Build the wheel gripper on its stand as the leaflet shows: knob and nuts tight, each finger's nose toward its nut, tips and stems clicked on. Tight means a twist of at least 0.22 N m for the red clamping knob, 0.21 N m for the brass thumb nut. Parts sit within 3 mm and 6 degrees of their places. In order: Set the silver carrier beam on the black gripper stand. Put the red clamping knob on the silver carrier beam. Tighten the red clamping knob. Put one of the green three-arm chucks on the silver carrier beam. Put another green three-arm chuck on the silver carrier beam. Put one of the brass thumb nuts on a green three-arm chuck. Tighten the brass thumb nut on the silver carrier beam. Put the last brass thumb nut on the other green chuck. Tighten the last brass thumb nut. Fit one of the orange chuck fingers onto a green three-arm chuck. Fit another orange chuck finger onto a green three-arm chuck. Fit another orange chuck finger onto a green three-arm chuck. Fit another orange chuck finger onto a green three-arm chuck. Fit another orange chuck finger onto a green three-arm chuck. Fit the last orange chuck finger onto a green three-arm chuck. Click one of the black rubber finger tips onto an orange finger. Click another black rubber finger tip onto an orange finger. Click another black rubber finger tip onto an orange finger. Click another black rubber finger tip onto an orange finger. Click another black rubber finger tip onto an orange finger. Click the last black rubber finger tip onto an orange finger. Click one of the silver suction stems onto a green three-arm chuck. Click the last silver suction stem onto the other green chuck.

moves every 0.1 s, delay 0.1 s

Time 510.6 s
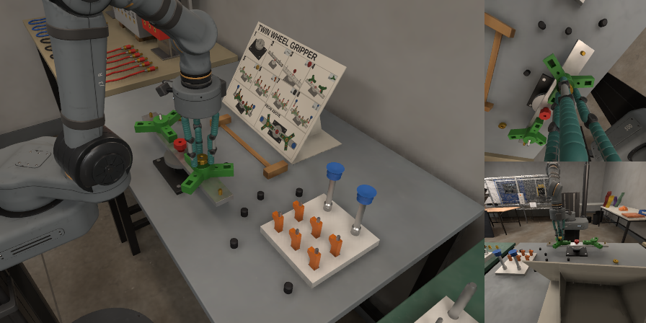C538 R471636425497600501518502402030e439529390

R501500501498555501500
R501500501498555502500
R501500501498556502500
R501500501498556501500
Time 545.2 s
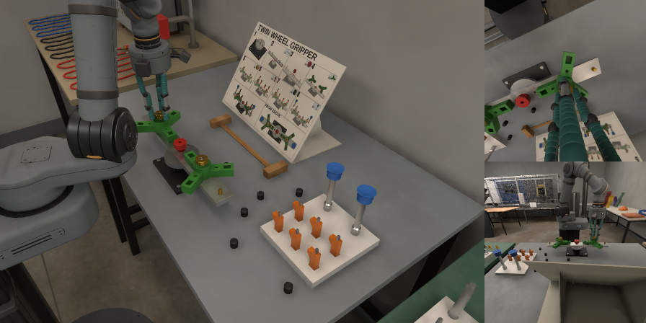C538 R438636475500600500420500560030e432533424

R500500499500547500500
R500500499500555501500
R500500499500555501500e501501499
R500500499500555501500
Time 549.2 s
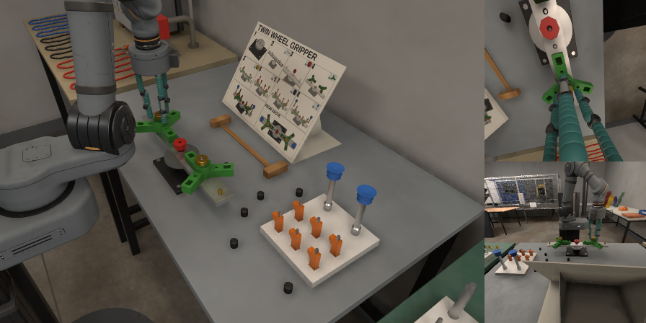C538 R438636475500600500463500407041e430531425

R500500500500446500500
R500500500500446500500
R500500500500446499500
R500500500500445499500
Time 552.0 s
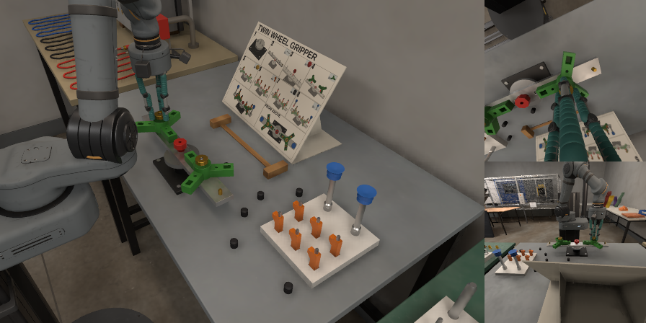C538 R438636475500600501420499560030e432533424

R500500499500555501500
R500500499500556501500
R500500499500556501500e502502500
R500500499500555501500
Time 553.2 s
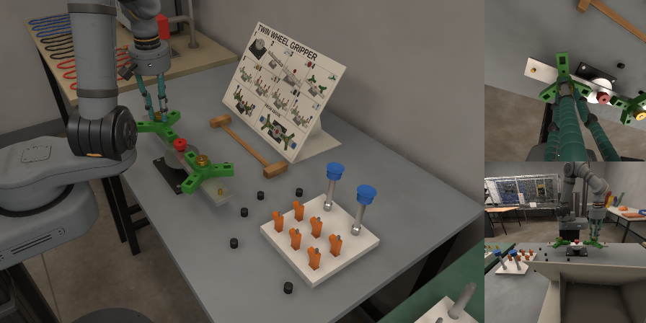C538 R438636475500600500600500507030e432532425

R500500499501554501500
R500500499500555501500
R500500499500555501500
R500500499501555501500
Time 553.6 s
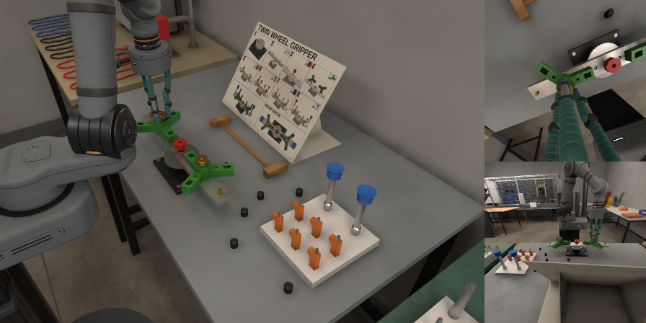C538 R438636475500600500573500432030e431532425

R500500499501555501500
R500500499500555501500
R500500499500555501500
R500500499500555501500
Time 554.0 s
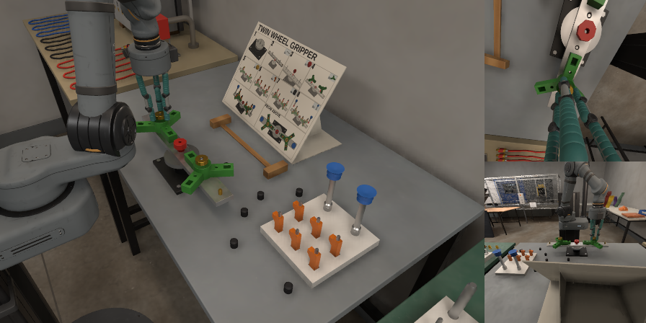C538 R438636475500600500498500400030e431531426

R500500499500555501500
R500500499500555501500e501501499
R500500499500555501500
R500500499500555501500
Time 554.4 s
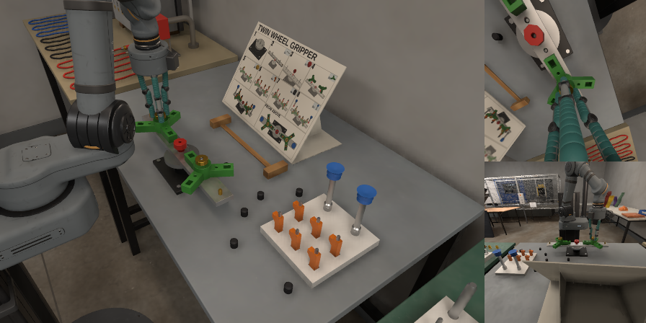C538 R438636475500600500425500434030e430531426

R500500499500555501500
R500500499500551501500
R500500499500532501500
R500500499500511501515
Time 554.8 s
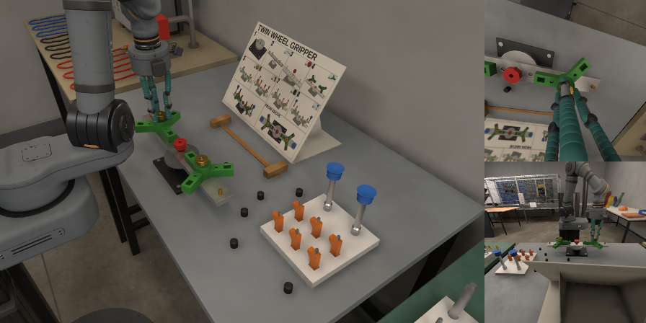C538 R438636475500600500400500509030e429530426

R500500499500501500511
R500500499500495500500
R500500501501475500500
R500500501500455500500
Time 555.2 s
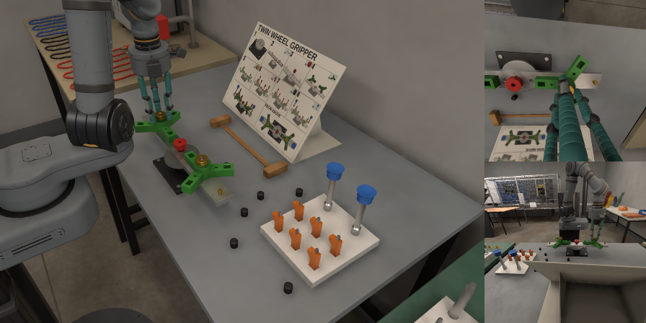C538 R438636475500600500401500517041e429530426

R500500500500447500500
R500500501500446500500
R500500500500445499500
R500500500500445499500
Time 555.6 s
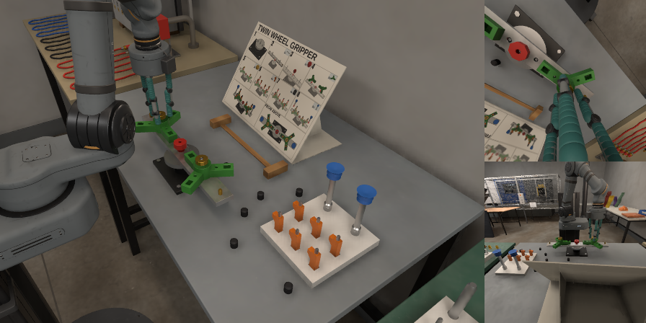C538 R438636475500600500416500446041e430531426

R500500500500446500500
R500500500500446500500
R500500500500445500500
R500500500500445500500
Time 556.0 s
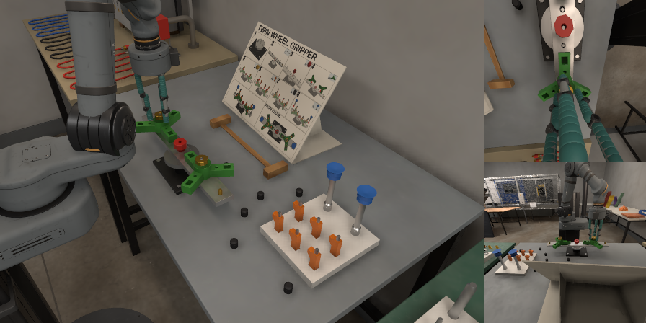C538 R438636475500600500484500401041e431531426

R500500500500446500500
R500500500500446499500
R501500500500446499500
R500500500500445500500
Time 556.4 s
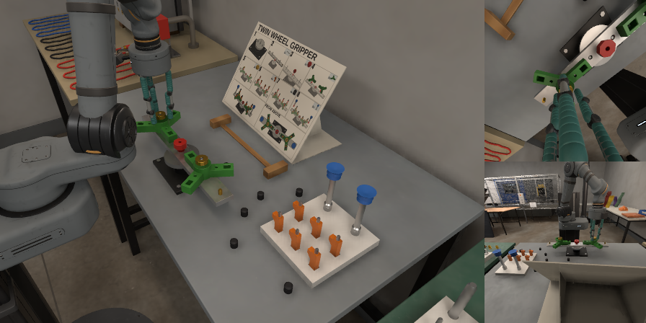C538 R438636475500600500562500421041e431532425

R500500500500445500500
R500500500500446500500
R500500500500446499500
R500500500500446499500
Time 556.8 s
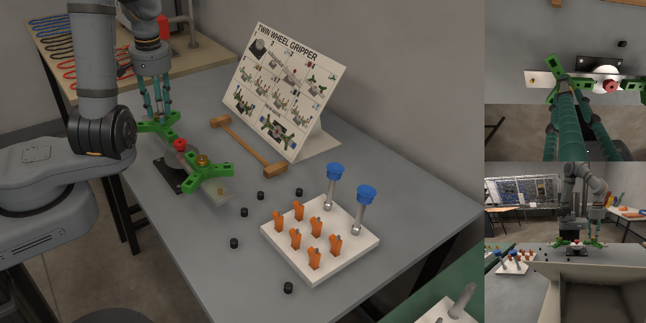C538 R438636475500600500600500493041e432532425

R500500500500445500500
R500500500500445500500
R500500500500446499500
R500500500500446499500
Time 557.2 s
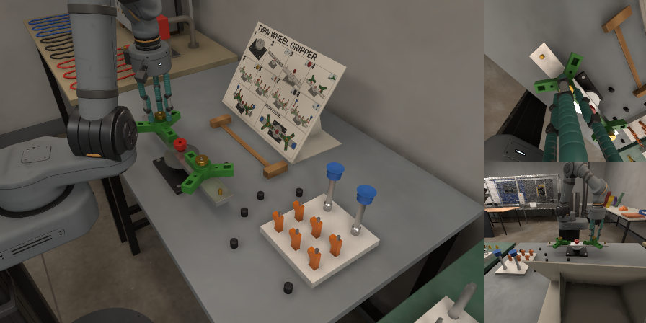C538 R438636475499600501572500569041e432532424

R500500500500445499500
R500500500500445499500
R500500500500446499500
R500500500500446499500
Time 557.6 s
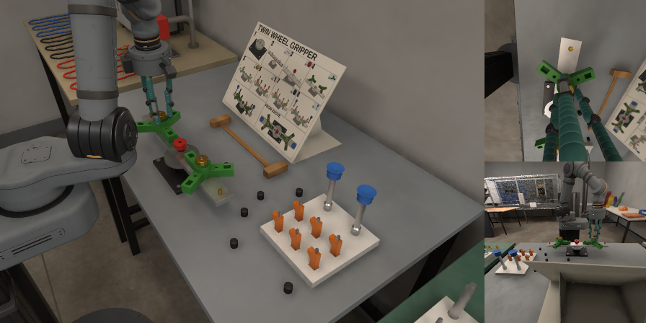C538 R438636475500600501498499600041e432532424

R500500500500446499500
R500500500500449500477
R500500500500467500500
R500500500500487500500
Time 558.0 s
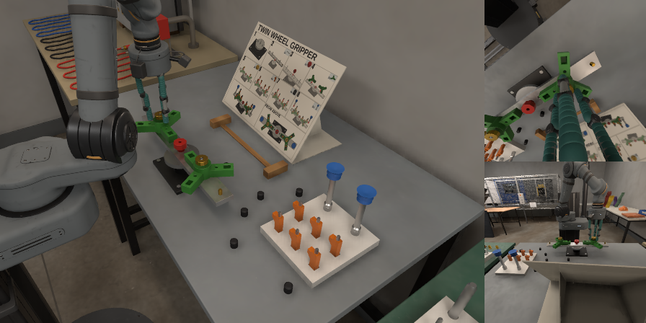C538 R438636475500600501426499568039e432533424

hold
hold
R500500499500524500500
R500500499499547500500
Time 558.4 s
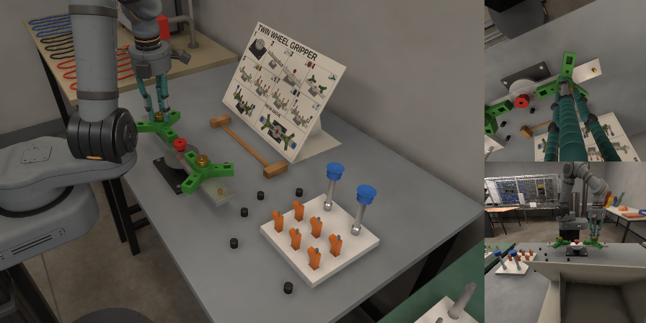C538 R438636475500600501419499559030e432533424

R500500499499555501500
R500500499500555501500
R500500499500555501500e502502499
R500500499500555501500
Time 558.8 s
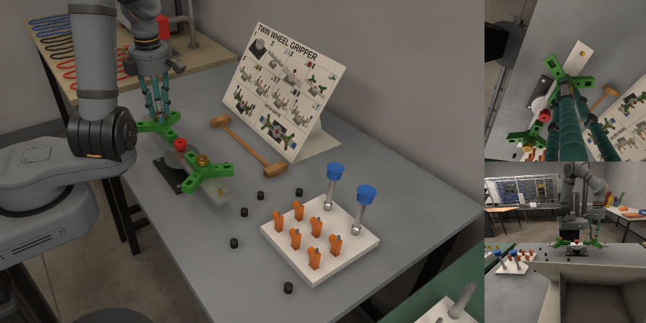C538 R438636475500600501482500598030e432532424

R500500499500555501500
R500500499500555502500
R500500499501555502500
R500500499501555501500
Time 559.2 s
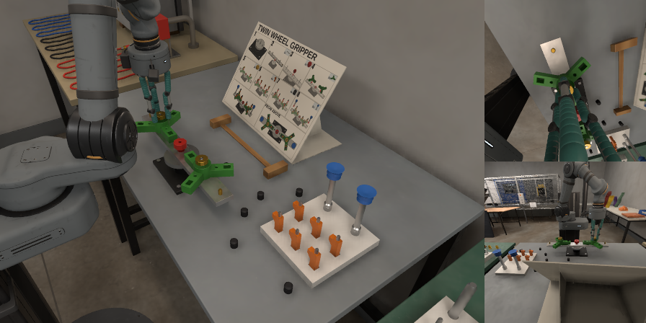C538 R438637475501600500561500579030e432533425

R500500499500555501500
R500500499500555501500
R500500499501555501500
R500500499501555501500
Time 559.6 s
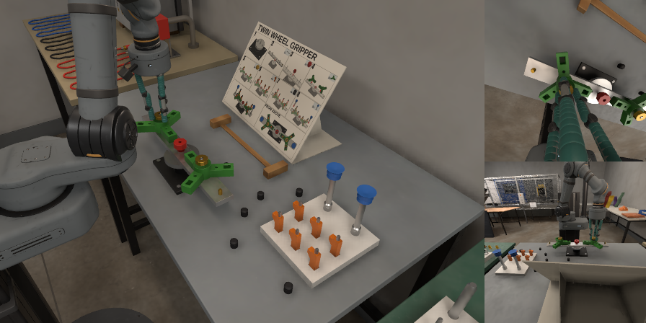C538 R438637475501600500600499508030e432532425

R500500499501555501500
R500500499501555501500
R500500499501555501500
R500500499500555501500
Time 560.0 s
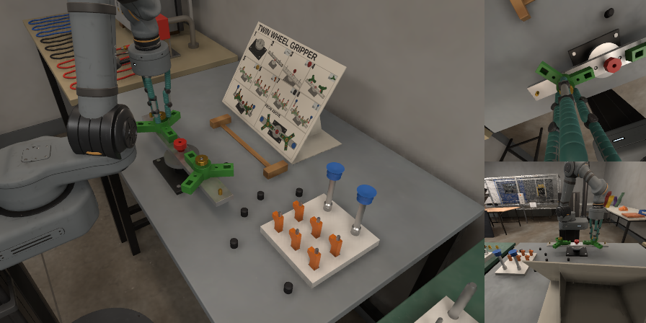C538 R438637476500600500573500432030e431532425

R500500499500555501500
R500500499500555501500
R500500499500555501500
R500500499500555501500
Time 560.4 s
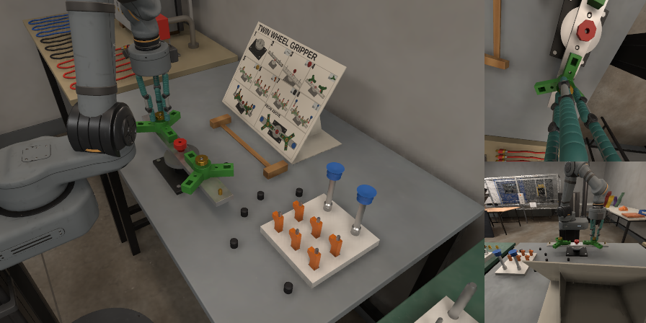C538 R438637476500600500498500400030e431531426

R500500499501555501500
R500500499501555501500
R500500499500555501500e501501499
R500500499500555501500
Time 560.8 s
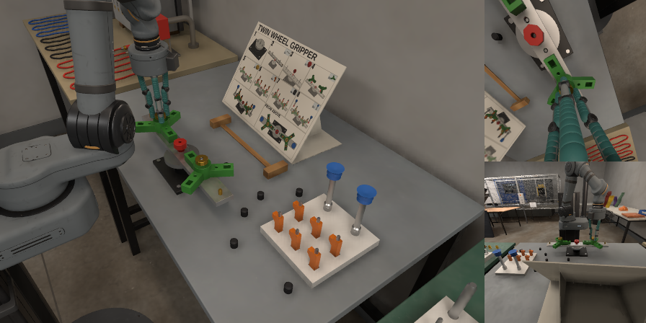C538 R438637475500600501425501434030e430531426

R500500499500555501500
R500500499500551501500
R500500499500532501500
R500500499500512501514
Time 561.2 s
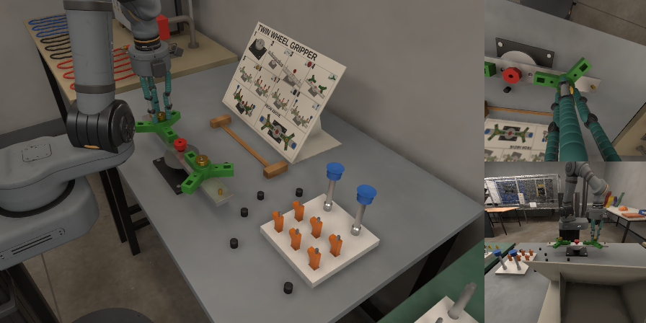C538 R438637475500600500400500510030e429531426

R500500499500501500511
R500500500500494500500
R500500501501475500500
R500500501500456500500
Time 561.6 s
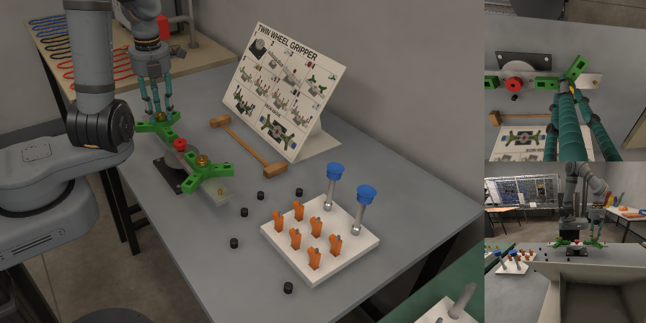C538 R438637475500600500401500517041e429531426

R500500500500448500500
R500500500500446500500
R500500500500446499500
R500500500500446499500
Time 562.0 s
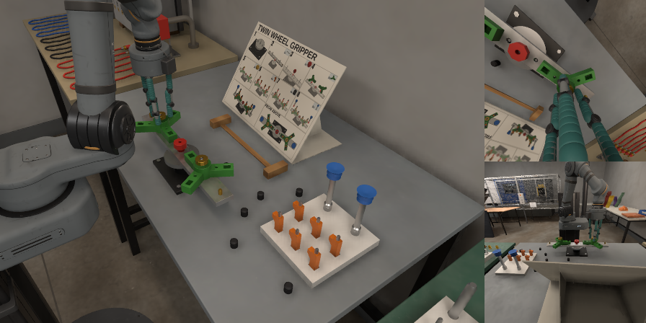C538 R438637475500600500416500446041e430531426

R500500500500446500500
R500500500500446500500
R500500500500446500500
R500500500500446500500
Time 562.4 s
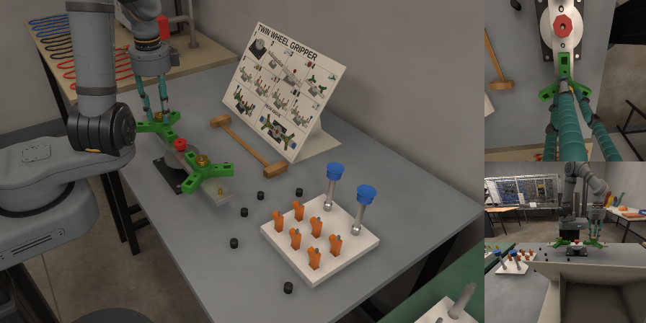C538 R438637475500600500482500402041e431531426

R500500500500447500500
R500500500500447499500
R500500500500446499500
R500500500500446500500
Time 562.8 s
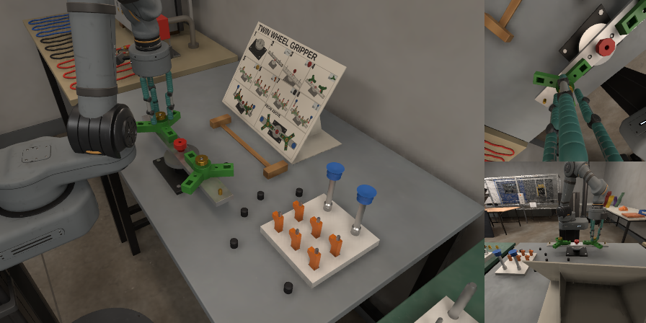C538 R438637475500600500559500419041e431532425

R500500500500446500500
R500500500500446500500
R500500500500446499500
R500500500500446499500
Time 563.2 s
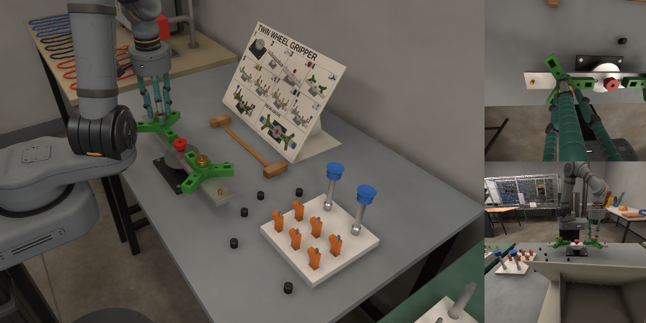C538 R438637475500600500599500489041e432532425

R500500500500446500500
R500500500500446500500
R500500500500446499500
R500500500500446499500
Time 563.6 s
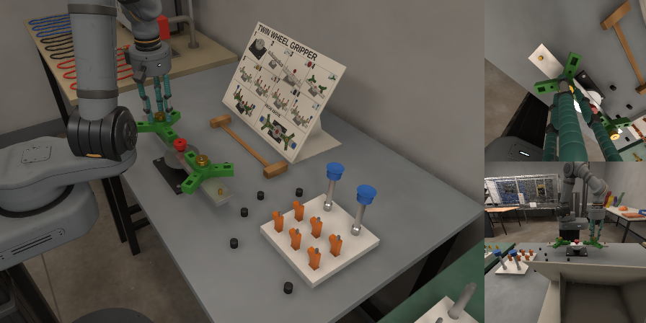C538 R438637475499600501576500565041e432532425

R500500500500447499500
R501500500500450499477
R501500500500468500500
R500500500500488500500
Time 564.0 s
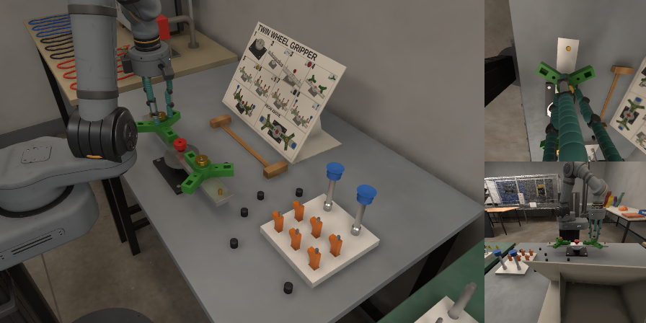C538 R438637475500600501506499600039e432533424

hold
hold
R500500499500522500500
R500500500500543501500
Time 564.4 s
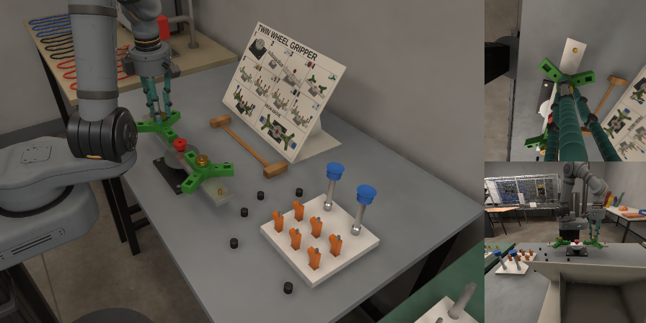C538 R438637475500600501495499600031e432533424

R500500500500551501500
R500500499500552501500
R500500499500552501500
R500500499500552501500e502502499
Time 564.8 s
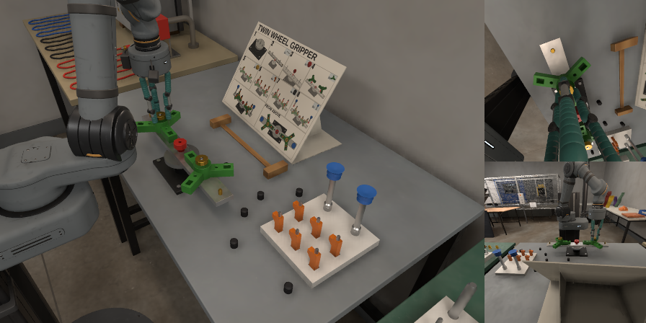C538 R438637475500600501562499579030e432532425

R500500499500551501500
R500500499500551502500
R500500499500552501500
R500500499500552501500
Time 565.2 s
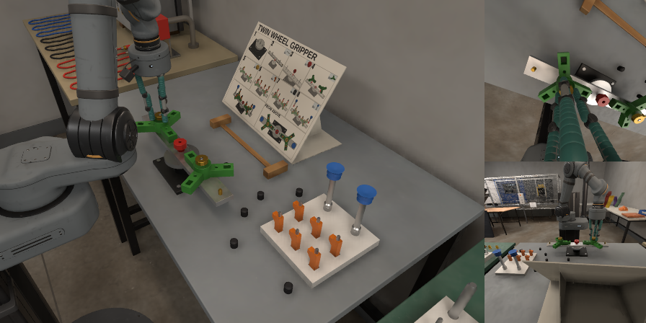C538 R438637475500600500599500513030e432533425

R500500499501551501500
R500500499501551501500
R500500499500552501500
R500500499500552501500
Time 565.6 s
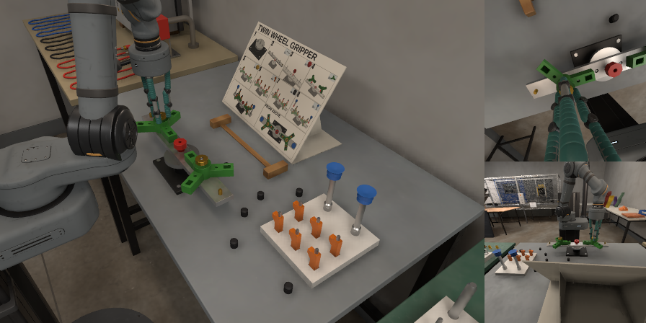C538 R438637475500600500579500439030e432532425

R500500499500551501500
R500500499500551501500
R500500499500552501500
R500500499500549501500
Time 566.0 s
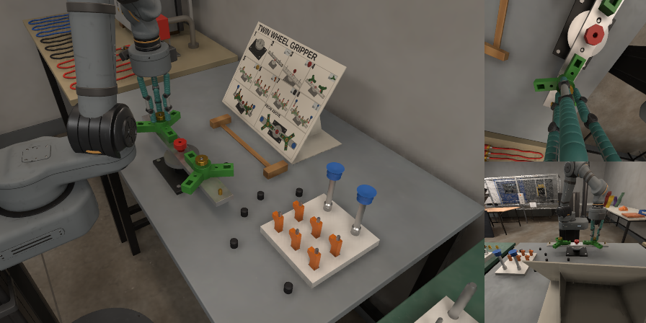C538 R438637476500600500513500401030e431532426

R500500499500537501500
R500500499500525501500
R500500499500520501500
R500500499500519501500
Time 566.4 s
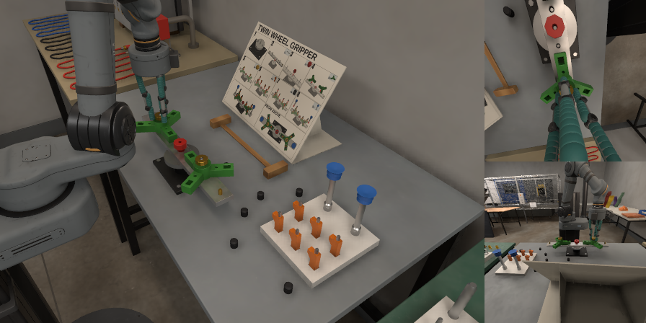C538 R438637475500600500457500410030e431531426

R500500499500518501500
R500500499500518501500
R500500499500519501500
R500500499500518501500
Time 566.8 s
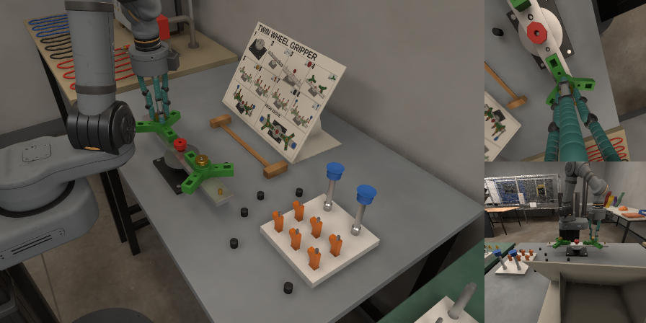C538 R438637475500600500434500425030e430531426

R500500499500511500500
hold
R500500499500502500500
hold
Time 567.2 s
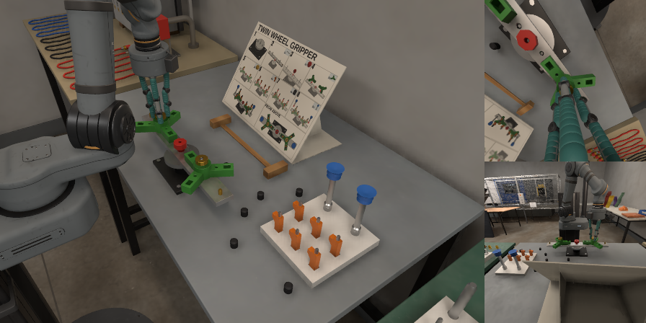C538 R438637475500600500423500436030e430531426

hold
hold
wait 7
R500500499500505500500
R500500499500508500500
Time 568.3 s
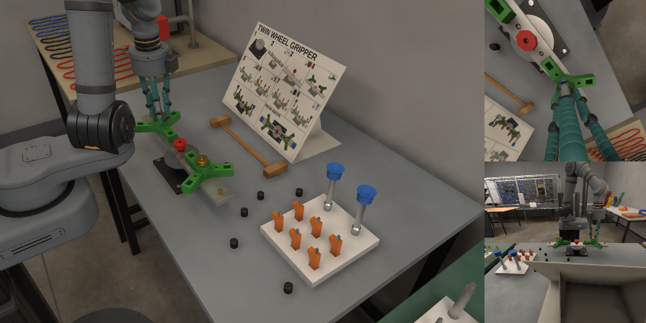C538 R438637475500600500422500437030e430531426

hold
R500500499500503500500
hold
hold
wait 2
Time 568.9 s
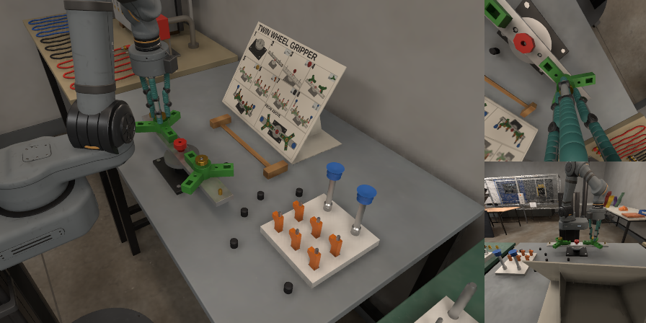C538 R438637475500600500419500441030e430531426

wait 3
R500500499500502500515
R500500499500502500511
hold
hold
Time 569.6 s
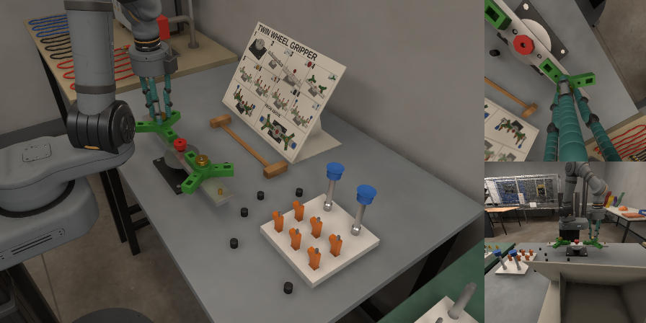C538 R438637475500600500418500443038e430531426

hold
R500500501
R500497501
R500491500
R503487497
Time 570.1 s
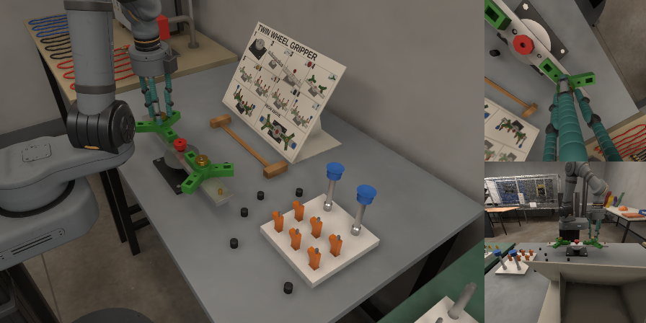C538 R438637475500600500418500443041e430531426

R507484491
R516485482500499500500
R527489471500497500500
R535493461500496500491
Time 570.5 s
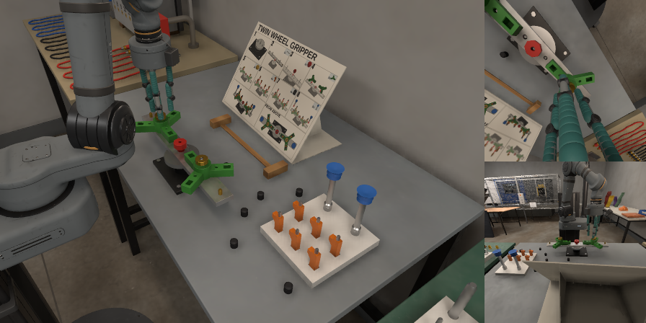C538 R441630471500600501418501442041e430529419

R540496456499494500500e513499466
R541499454499493500500
R542501453499494500500
R542501453499494500500
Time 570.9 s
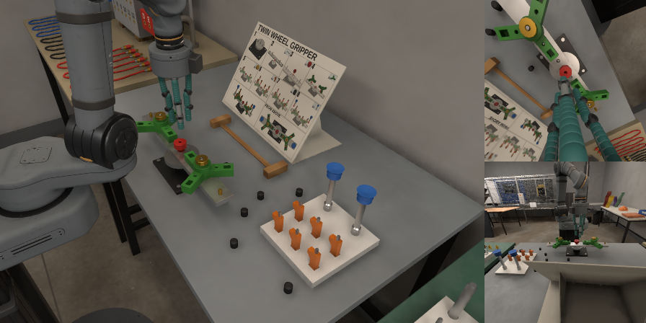C538 R458628453500600501424500435032e435529404

R541502453499493500500
R542502453499493499500
R542502453499494499500
R542502453500494499500
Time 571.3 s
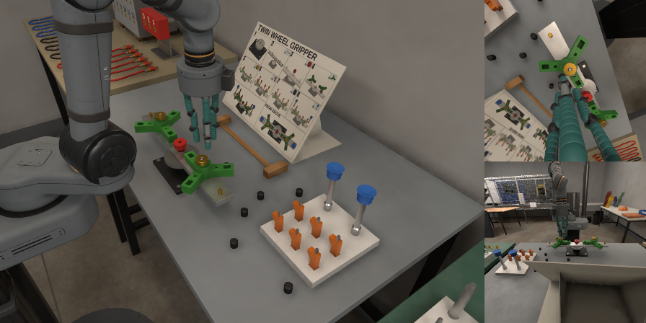C538 R476629432499600501430500428032e439529394

R542502453500493499500
R542502453499493499500
R542502453499494499500
R542502453499494499500
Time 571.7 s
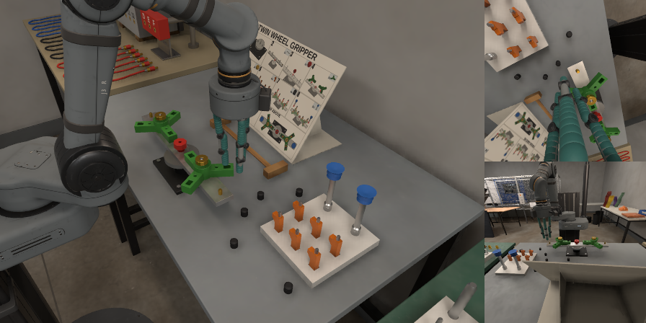C538 R494630412499600501438500422032e447530387

R542502453499493499500
R542504453499493499500
R542506454499494499500
R541509455499494499500
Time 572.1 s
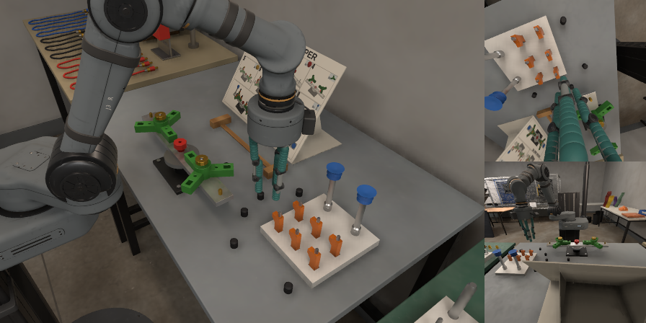C538 R512631391498600500446500416032e460535380

R540513456500493499500
R534518462500494498500
R526524471499497498500
R517523483
